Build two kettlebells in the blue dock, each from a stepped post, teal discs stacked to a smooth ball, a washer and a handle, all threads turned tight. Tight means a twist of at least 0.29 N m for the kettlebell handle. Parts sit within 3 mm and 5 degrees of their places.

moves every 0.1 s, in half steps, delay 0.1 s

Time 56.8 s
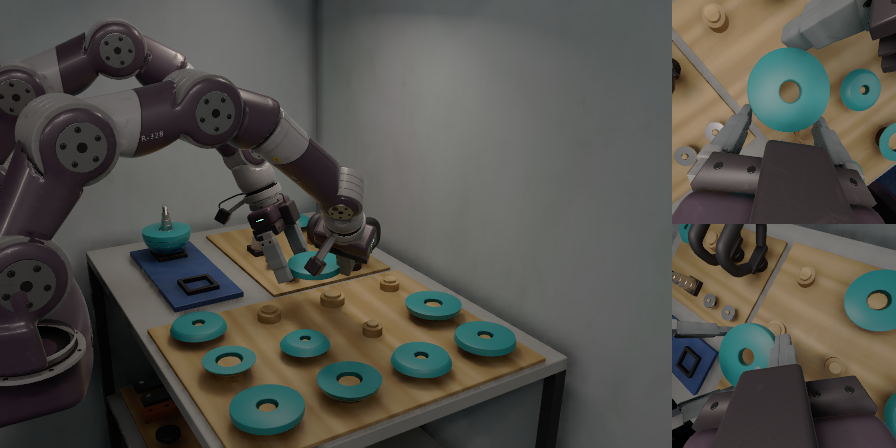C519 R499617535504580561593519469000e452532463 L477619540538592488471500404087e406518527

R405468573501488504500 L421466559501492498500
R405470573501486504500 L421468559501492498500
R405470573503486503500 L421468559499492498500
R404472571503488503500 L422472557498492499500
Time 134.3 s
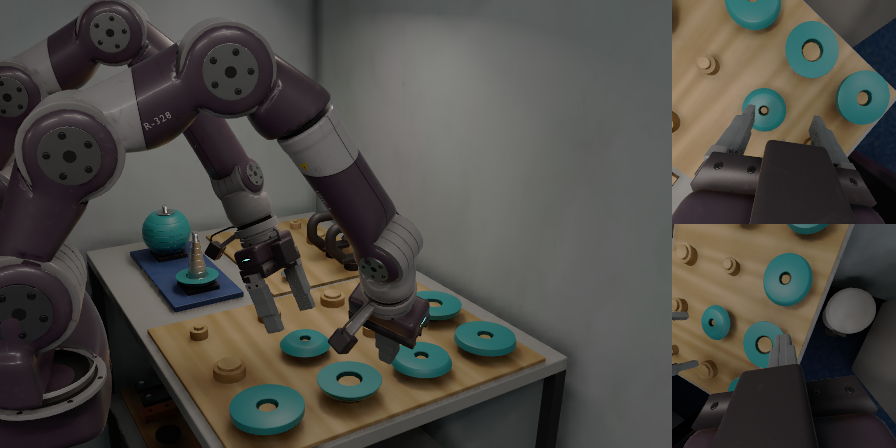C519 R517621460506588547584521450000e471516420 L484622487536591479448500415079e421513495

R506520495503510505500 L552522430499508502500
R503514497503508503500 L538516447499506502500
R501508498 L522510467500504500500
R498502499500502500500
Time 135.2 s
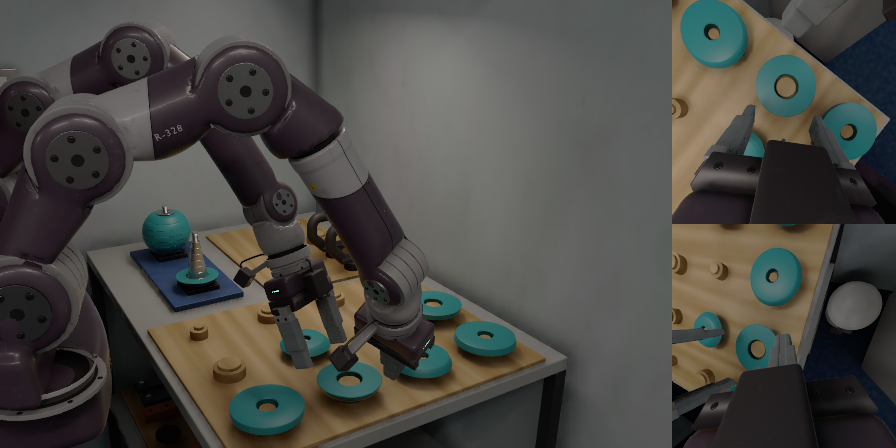C519 R519626458507587549580524445000e474521420 L495627473533592477443500418079e432520486

R496498501
R495498503 L495498503
hold
R498496501 L498498501
hold
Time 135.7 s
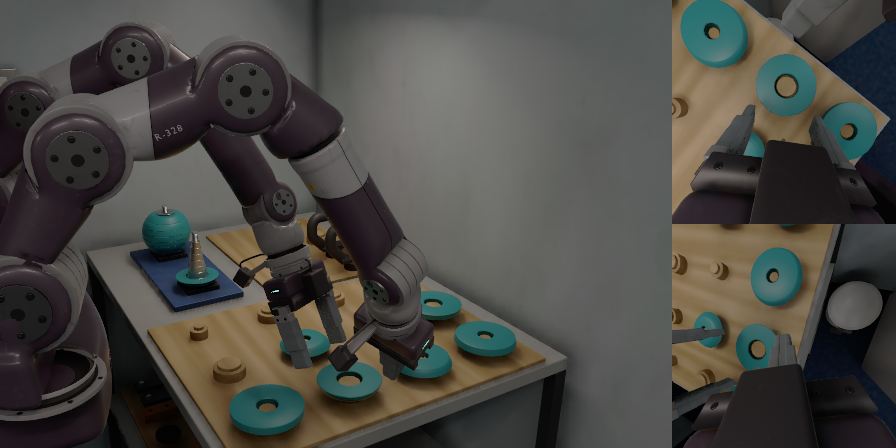C519 R519626459507587549580524445000e474521420 L495627473533592477443500418079e432520487

hold
R492518506 L502518499
R489538509 L507538496
R494542507 L505546497
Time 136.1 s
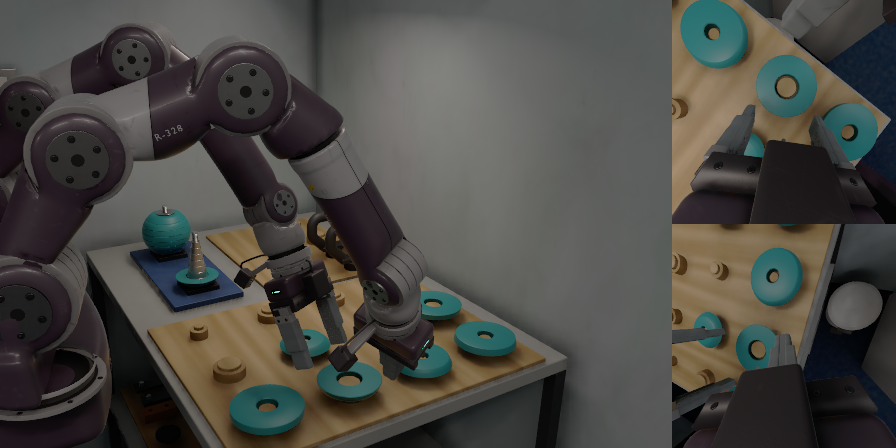C519 R518628459507587549580524445000e475521420 L495628473533592477443500418079e433521487

R497536503 L502538499e519528499
R491520504 L504520495e515518498
R486504506 L509504492e511510497
R485498508 L511496491e507506496
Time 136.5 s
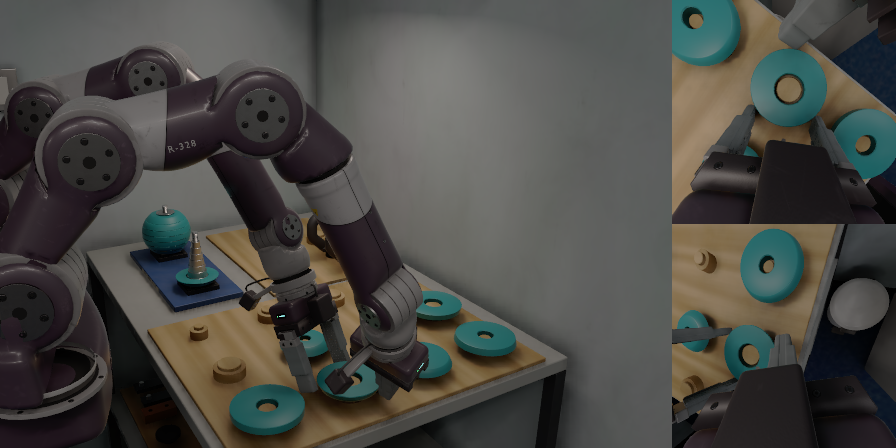C519 R517635460507587549580525445000e477527422 L497637472533592477443500418079e437528486

R487496509 L511494491
R485482510 L510478495
R481464515 L503458503499500496500
R462450539501496502500 L485442525499498496500
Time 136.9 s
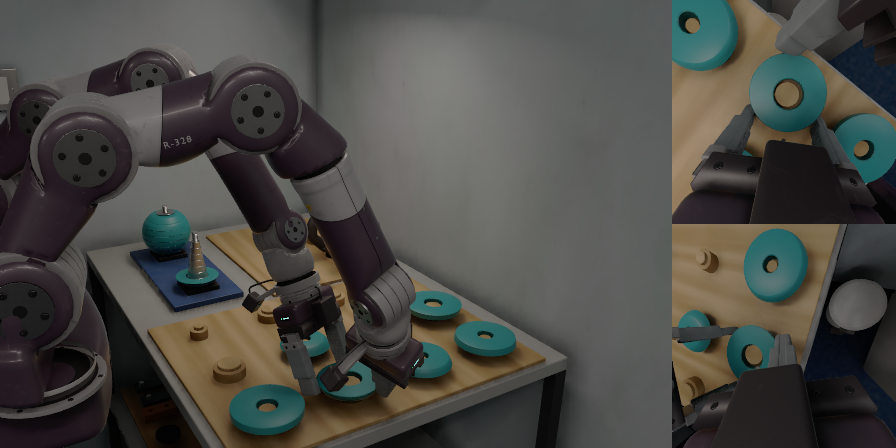C519 R516633461508587548580523444000e475523422 L498635471532592478443500418081e436525485

R442444563501492502500 L461436547499494498500
R429444581501490504500 L448438564499492498500
R425450589503490505500 L444446571499492496500
R424456590503490505500 L444452573499492498500
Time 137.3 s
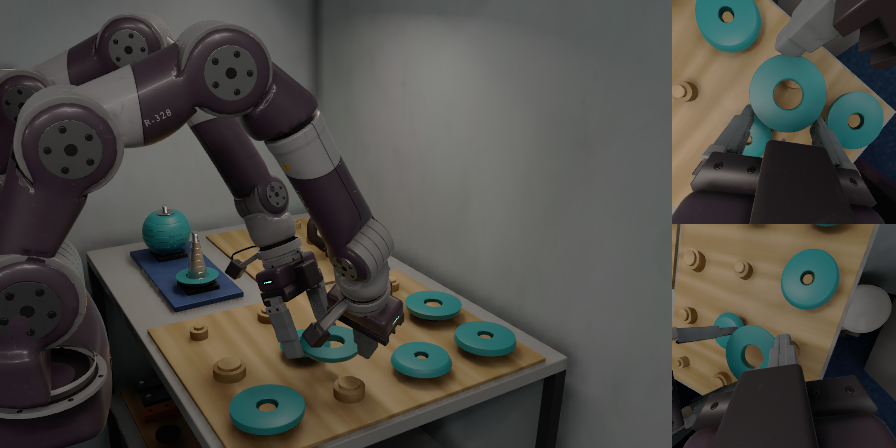C519 R508623472507588547582522447000e467516427 L490625481533592479447500415081e428516491

R422458590503490505500 L442454573499492498500
R422460590503490505500 L441458575499492498500
R420464591503490505500 L439462574499492498500
R420466591503488505500 L439464576501490498500
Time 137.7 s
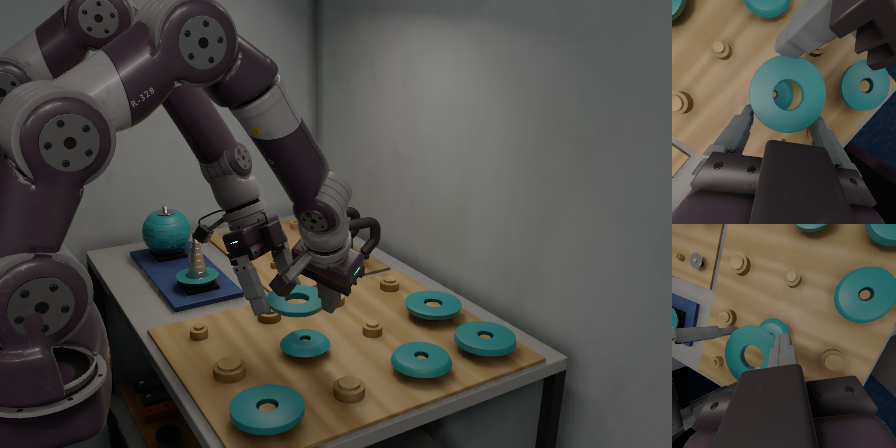C519 R495614490504588548585522452000e457511434 L476616497535591480452500412082e415507498

R420468591503488505500 L439466576501490498500
R420468589503490505500 L439468576500490500500
R422468590503490505500 L439472576500490500500
R420472589502488507500 L438476578502490499500
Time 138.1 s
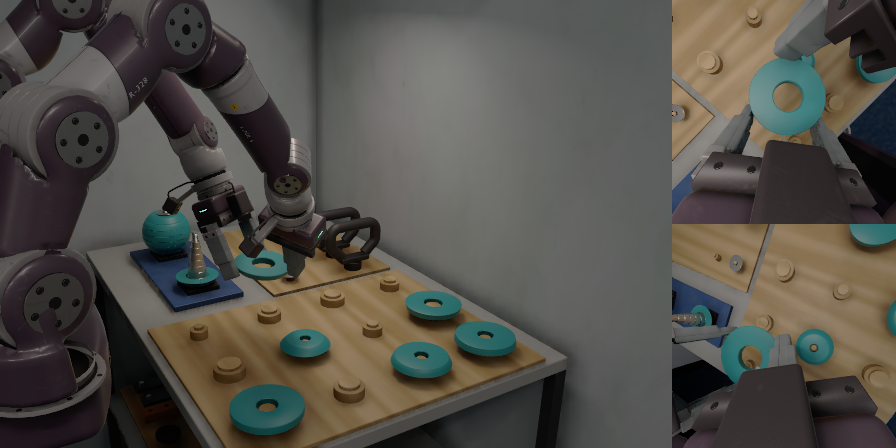C519 R480608509501588548588521458000e450508442 L461609515537591482458499409082e402502504

R420474591502488507500 L438478578502490499500
R420476591503490505500 L438480578502490501500
R420480589503490505500 L438484578500488500500
R418484589503490505500 L438490578500488500500
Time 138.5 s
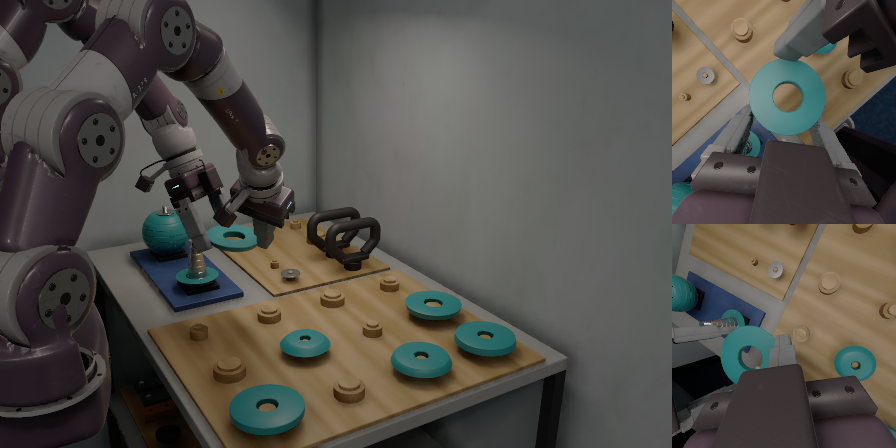C519 R466604528497588548591522465000e444510451 L446604532538591485464500407082e392499508

R418488589501488504500 L437494580502488499500
R421498587501488504500 L440502578502488499500
R425506578503490505500 L444512571502490501500
R441510560503494505500 L460518553502492501500
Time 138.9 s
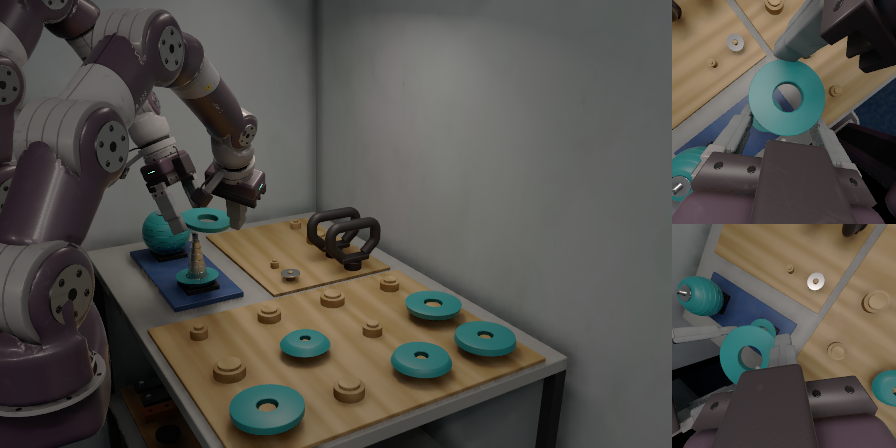C519 R450603549493588547594522472000e437519465 L430604552539591488471500404082e386501517

R458510538503496505500 L476516533502492501500
R475504516 L492510512
hold
R488494499
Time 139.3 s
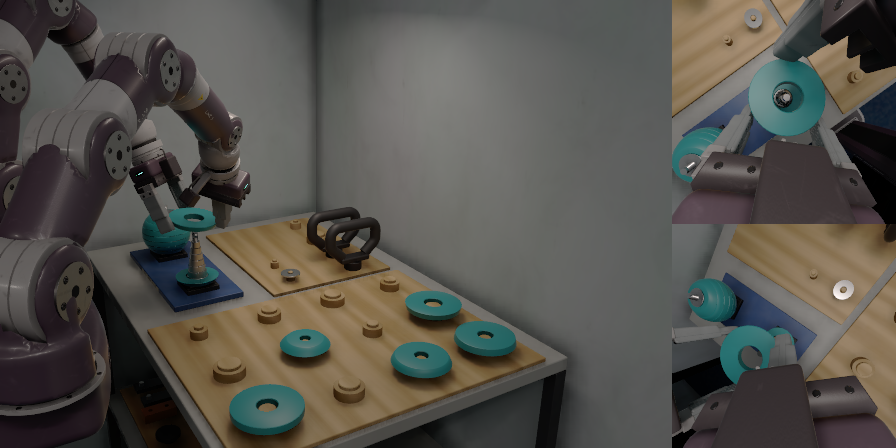C519 R444606556492588547594522475000e436523469 L424607559539592489473500404082e385503521

R488494499
hold
hold
R488508497 L506512495
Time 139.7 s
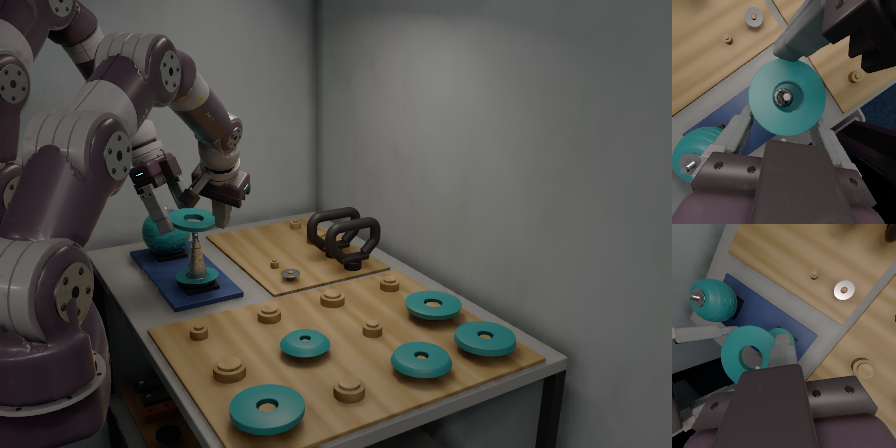C519 R444606556492588547594523475000e436523469 L424607559538592489474500404082e385503521

R490524497 L506528493
R490546497 L507548496
R490560497 L507562496
R490568499 L506570495
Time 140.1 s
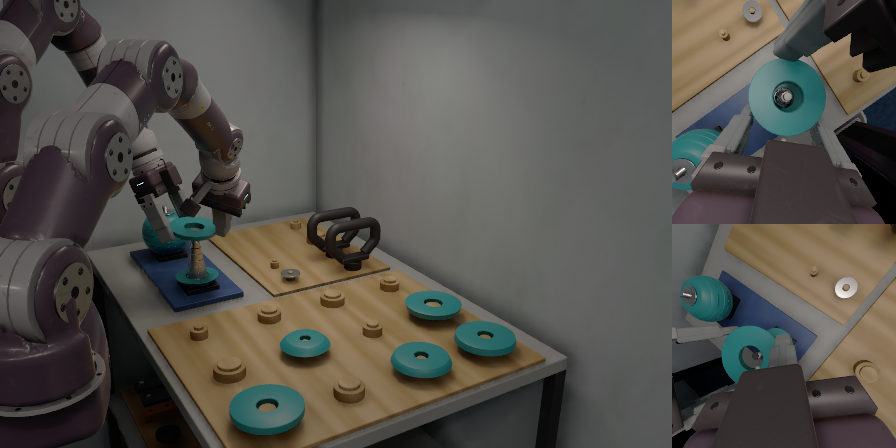C519 R444614556491588547594523475000e437528472 L424615559539592489474500404082e387508527

R490568499 L504570495
R490558497 L504560495
R490548497 L504548495
R490532497 L506532495
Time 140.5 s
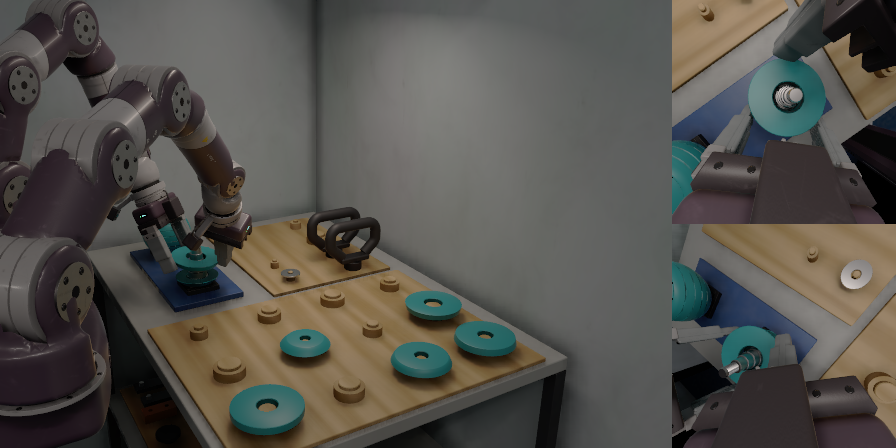C519 R444627556491588547594523475000e438534475 L424628559539591489474500403082e389515532

R490520497 L504522495
R490510497 L503510497
hold
L505498497
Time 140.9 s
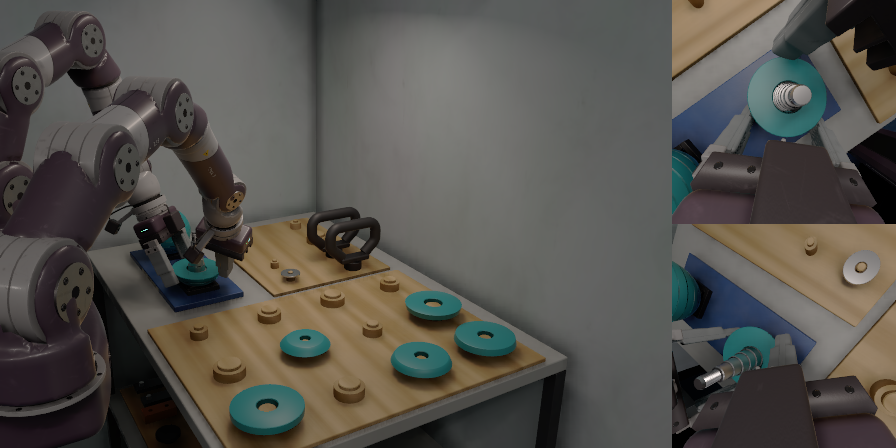C519 R444632556491587548594523475000e438537476 L424634558539591490475500403081e390519535

hold
L503498497500500500508
R495506494 L496498499
R504506495 L485496502
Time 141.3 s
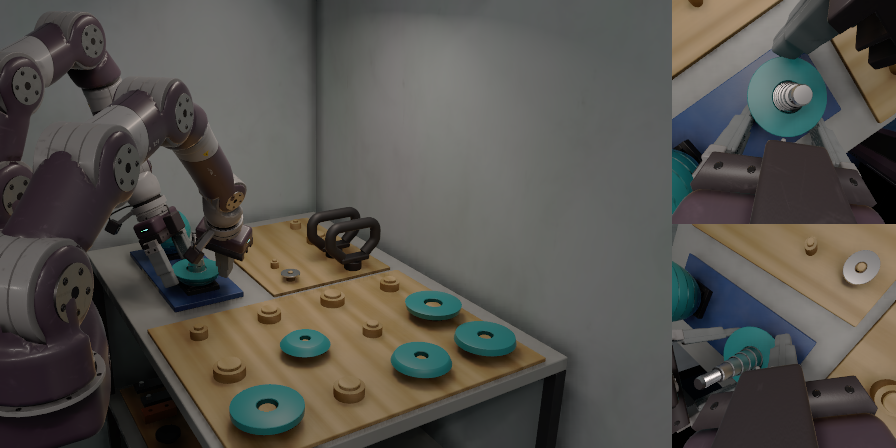C519 R444632556491587548594524475000e438537476 L424634558539592490474500403089e391519535

R510506493 L476496504
R512500493 L478494504
R510480495 L487474501
R510466493 L503450497500498500500
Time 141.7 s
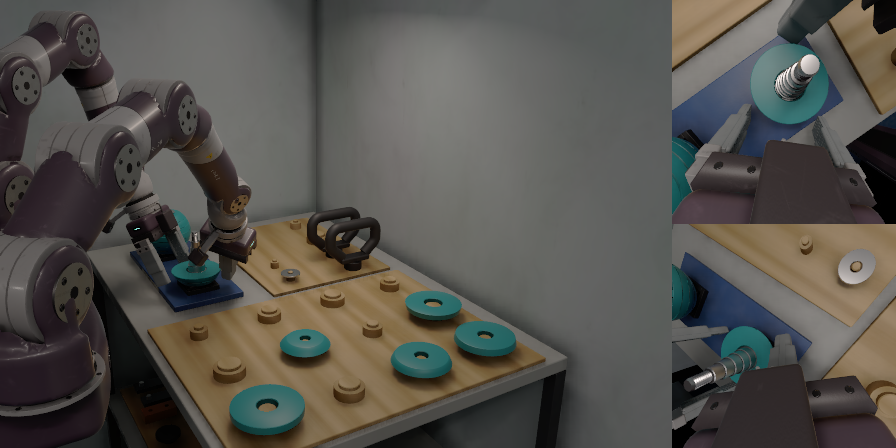C519 R447631556490587547594524475000e439537475 L420632560539591490475500403089e387517535

R525462486501502498500 L531430494499496498500
R543468479499504496500 L561422491498494493491
R562478472497504495500 L586436489496492493500
R574486467497506495522 L603454488495490490477
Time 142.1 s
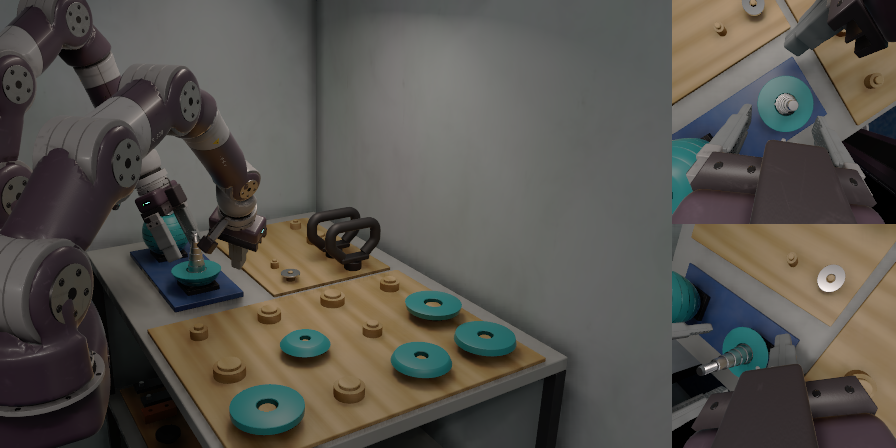C519 R453625553493588547594522473000e441533473 L429618559542590491478500402080e389510528

R578492466497506495500 L612470488495488488500
R581494465495506494536 L614480487495488488486
R581496465496508493500 L614486487495488488500
R583498464496508493514 L616492488495488488485
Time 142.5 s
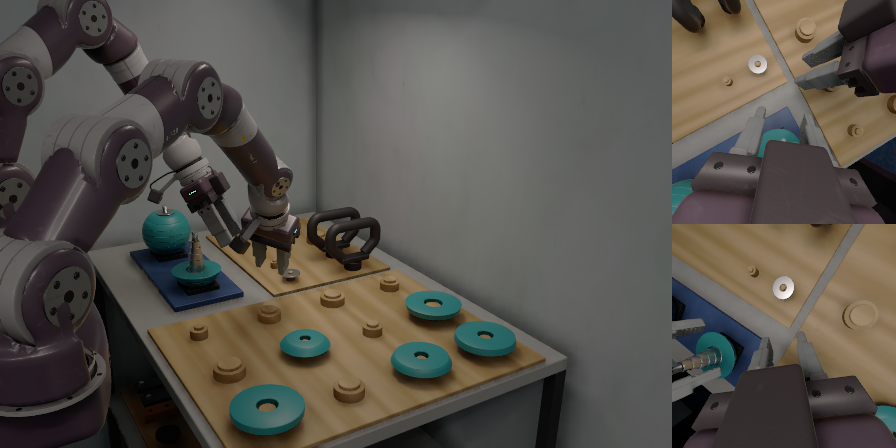C519 R471624546498589545593518469036e449531469 L453613556548587491487497401051e397510525

R583500464496508493500 L616496488496488486500
R583500464498508493515 L617500486496488486485
R581500463498506493500 L615504485495486488500
R581502463495506494513 L614506487495486488479
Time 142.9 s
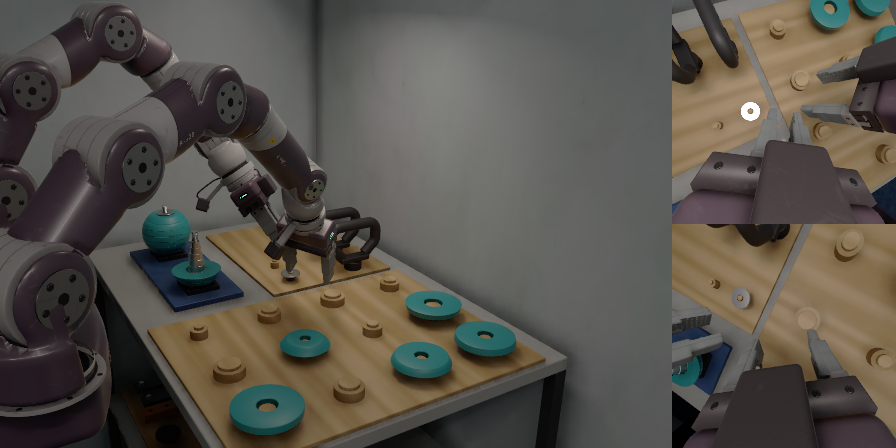C519 R491624537505590543592513463065e458532464 L481613553557582493497493400021e412517524

R581504465495508494500 L614506487496488486500
R579504464496508493506 L614510487496488486500
R579502464498508493500 L614512487495486488500
R581504463498508493500 L614512487495486488500
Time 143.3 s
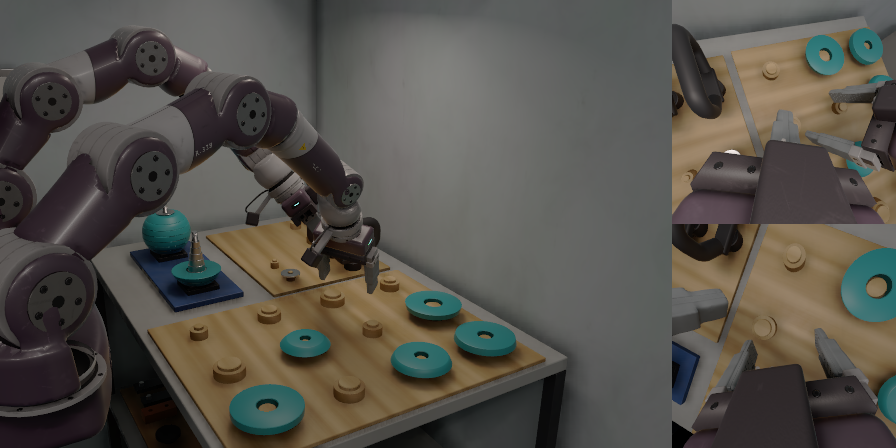C519 R509625530511591540590508458084e466535461 L505616551563577495505489401000e425527523

R581506463496506493500 L614514487496488486500
R579504464496506493500 L613518489498488487500
R579504464498508493500 L612520488498486487500
R575506465497508495500 L608520487495488488500
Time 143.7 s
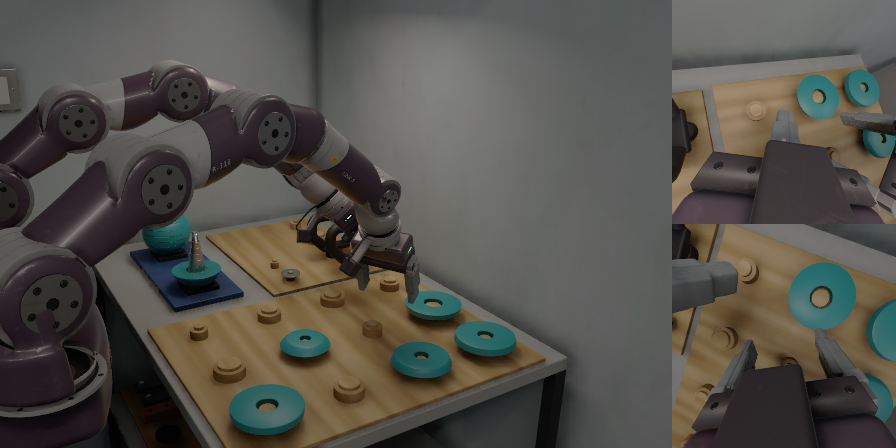C519 R527627523517591537588503453084e474541458 L530620549569572499513485402000e438542522

R560504473497506495500 L586520489497490489500
R541502481 L560518494498492491500
R520498489499502496500 L532508497
L509502498
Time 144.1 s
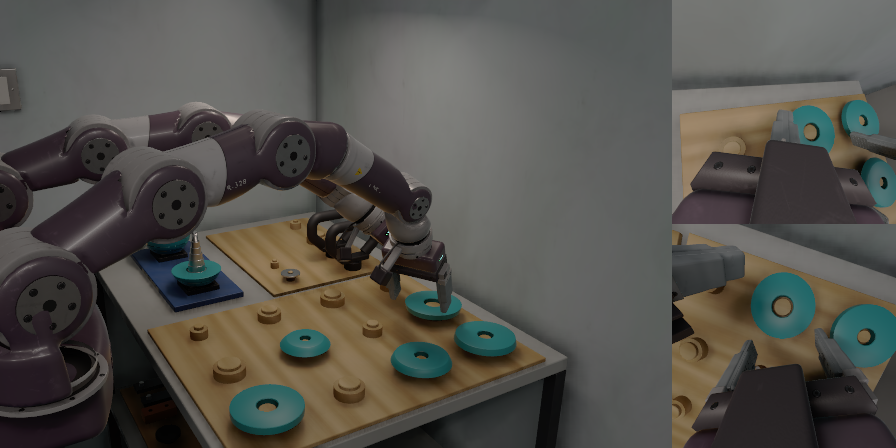C519 R537628518519592535587501451084e478545456 L544624547572569500517483403000e444554520

hold
R498498499500500500500
hold
hold
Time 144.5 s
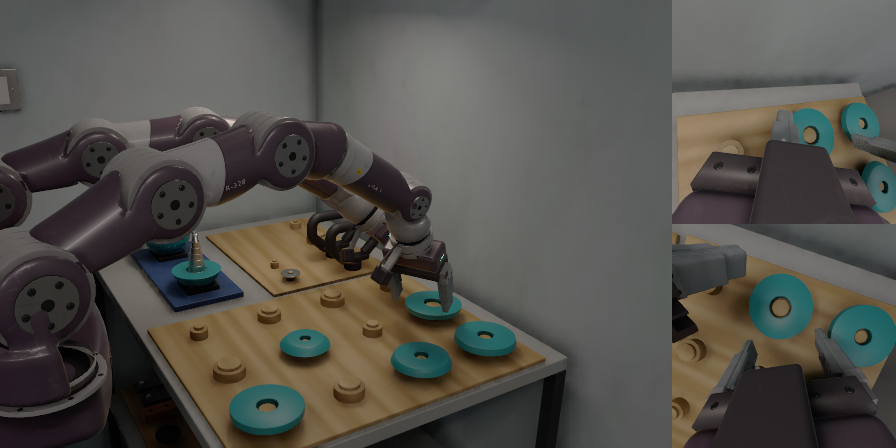C519 R537628519520591535587500450084e478546456 L544624547573569501518483403000e444556520

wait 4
R499498498 L497498497
hold
R497498497
hold
hold
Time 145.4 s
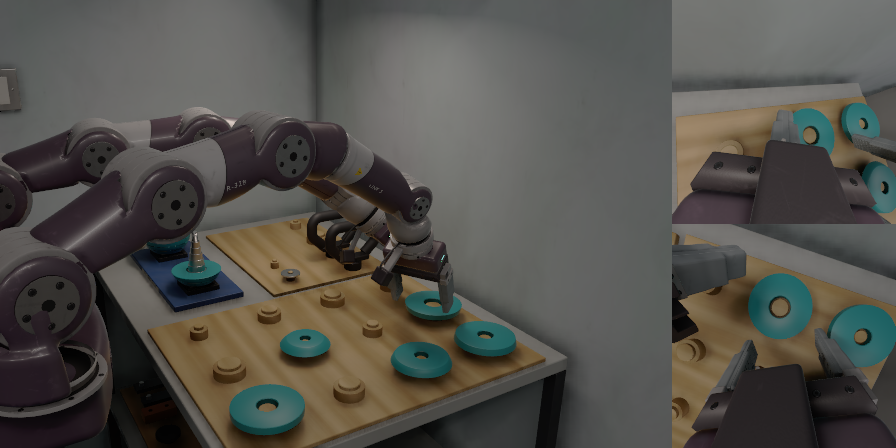C519 R537628518520591535587500450084e478545456 L544624547573569501518483403000e444556520

R503518505 L495518494
R505540512 L493536494
R504548509 L495544494
R501538504 L497538497
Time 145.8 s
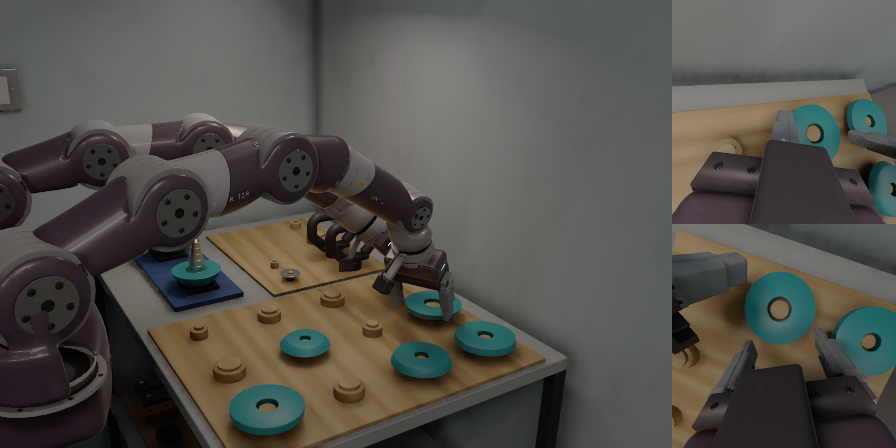C519 R538634520520592535587500450084e479550457 L544629546573569501518483403000e445558520

R500520506 L496522491
R499504512 L498504487
R498498514 L498496485
R498494514 L498494485
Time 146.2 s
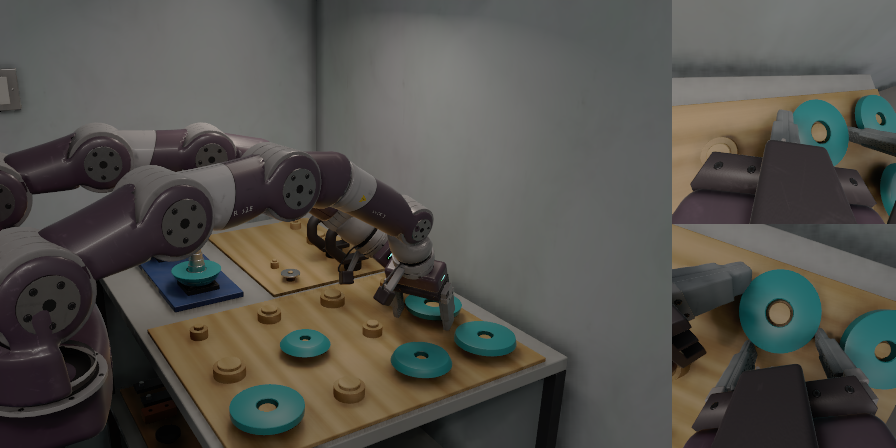C519 R538638522520592535587500450085e480556459 L544634545573569501518483403000e445562519

R494478513 L498480485
R485460515 L489464487498500499500
R455444518504490499500 L458448494498498499500
R424438524504486499500 L425444501498496499500
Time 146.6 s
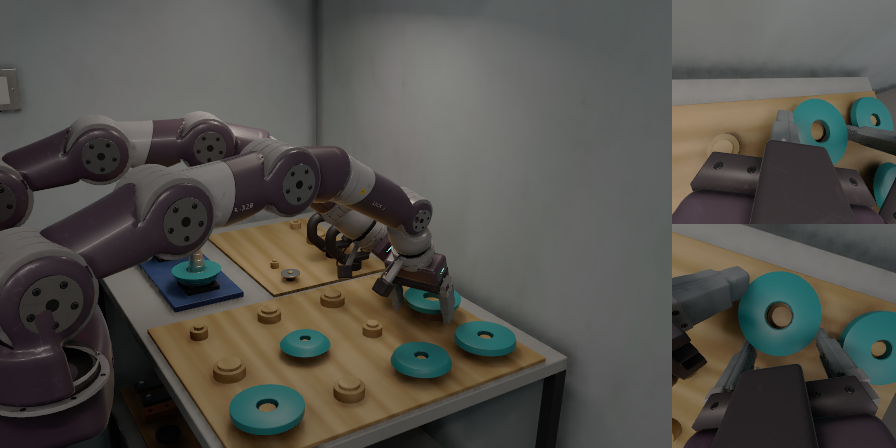C519 R536633523520592534586500450086e477551459 L540628546573569504520484403000e443552519

R404440529502484499500 L403446505496492499500
R397448531502484499500 L396454507496492499500
R395454532502484499500 L396462507496492499500
R395458532502482501500 L398466508496492501500
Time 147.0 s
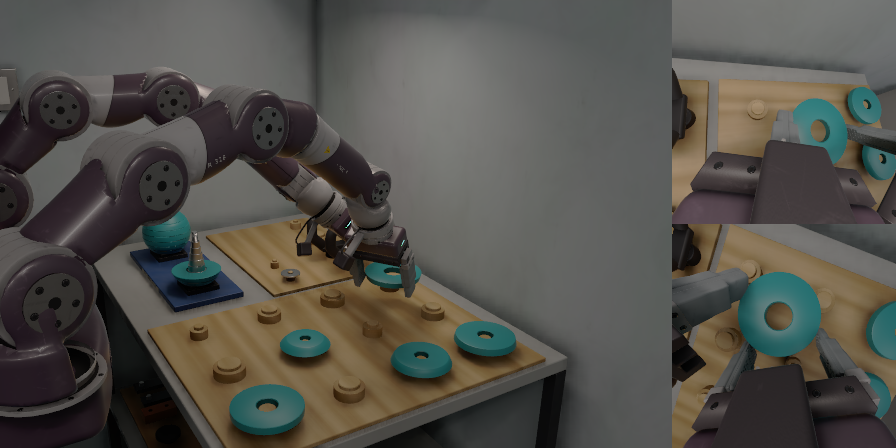C519 R518624527518592536589499455086e470538460 L521619550573568509527484405000e432539518

R395460532502482501500 L398468508496492501500
R393460532502482501500 L398468508498492499500
R391460531504482501500 L395470509498492499500
R391464531504482501500 L396470507496492499500
